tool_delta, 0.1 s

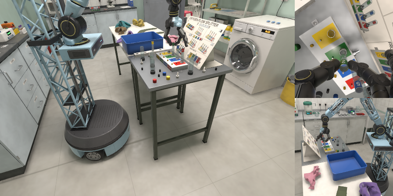R 171 357 1142, 3 100 0, 97 -4 -25, 13, tips 0 -19 175, 30 95 176, 0 17 177, -30 95 176. Base. Camera 1290, -3 60 80, 100 5 0

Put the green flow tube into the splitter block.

R500500499500500500487t500499500i500500500m500500501r500500500
